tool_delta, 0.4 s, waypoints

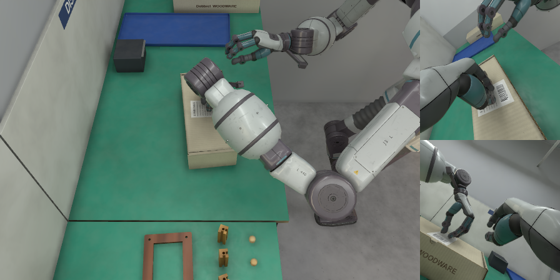R 84 810 944, -85 50 -20, -48 -87 -14, 17, tips 22 51 153, 29 88 155, 6 88 155. L -7 883 807, 1 100 -2, 11 -2 -99, 12, tips 21 -42 153, 30 -74 155, 6 -74 154. Base. Camera 1790, 0 80 59, 100 0 0

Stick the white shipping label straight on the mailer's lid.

R502499501500500500499t500500501i500500500m500500500 L499501511500501500501t500500500i500500500m500500500 B500500500
